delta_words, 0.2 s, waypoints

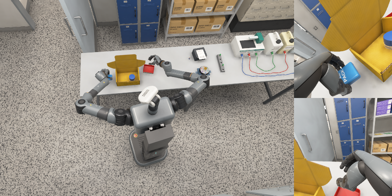R 80 1559 1012, -71 70 9, 1 -12 99, 28, tips 17 24 123, 26 69 124, 6 69 124, -13 41 67. L -328 1636 880, 0 100 -2, -3 -2 -100, 50, tips 17 -11 124, 26 -78 125, 6 -78 125, -13 -42 57. Base. Camera 2639, 3 93 38, 100 -3 0

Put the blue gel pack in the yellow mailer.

R right 0 close 1t500500500i500501500m500500500r500500500 L right 35 up 28 near 5 ccw 4 close 14t501486499i499506499m500507498r500500500 B500500500
